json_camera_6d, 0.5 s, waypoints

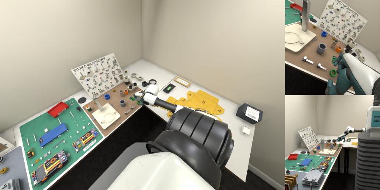R -34 61 796, -9 71 70, -67 -56 49, 29, tips 16 16 107, 16 77 108, 6 43 75, -10 40 66, -21 39 60. Base. Head -47 49. Camera 1504, 0 -65 -76
{"arm": {"position": [-0.034, 0.061, 0.796], "rotation": [-0.739, 0.419, -0.527, -0.667, -0.562, 0.489], "gripper": 0.029, "thumb": [0.016, 0.016, 0.107], "index": [0.016, 0.077, 0.108], "middle": [0.006, 0.043, 0.075], "ring": [-0.010, 0.040, 0.066], "little": [-0.021, 0.039, 0.060]}, "base": [0.000, 0.000, 0.000], "head": [-0.812, 0.850]}

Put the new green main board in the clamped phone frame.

{"arm": {"position": [-0.098, 0.015, 0.885], "rotation": [-0.587, 0.528, -0.614, -0.807, -0.442, 0.391], "gripper": 0.029, "thumb": [0.016, 0.016, 0.107], "index": [0.017, 0.077, 0.108], "middle": [0.006, 0.043, 0.074], "ring": [-0.010, 0.040, 0.066], "little": [-0.021, 0.039, 0.060]}, "base": [0.000, 0.000, 0.001], "head": [-0.811, 0.850]}
